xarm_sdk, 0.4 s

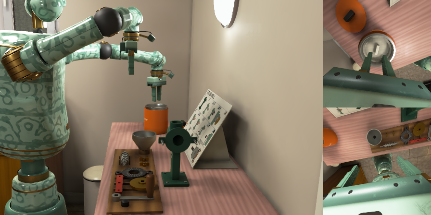R 411 18 377, 0 0 -100, 0 -100 0, 110. L 556 393 184, 0 0 -100, -69 -72 0, 28. Base. Camera 382 -1408 530, 11 97 -21, 99 -11 2
right.set_servo_cartesian([411.1, 18.3, 376.8, 180.0, 0.1, 0.0])
right.set_gripper_position(850)
left.set_servo_cartesian([555.8, 392.7, 183.7, -179.8, -0.2, -43.9])
left.set_gripper_position(217)
base.move(0.0, 0.0, 0.0)

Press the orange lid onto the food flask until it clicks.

right.set_servo_cartesian([411.2, 18.2, 376.9, 180.0, 0.1, 0.0])
left.set_servo_cartesian([555.3, 392.8, 187.0, -179.9, -0.1, -43.9])
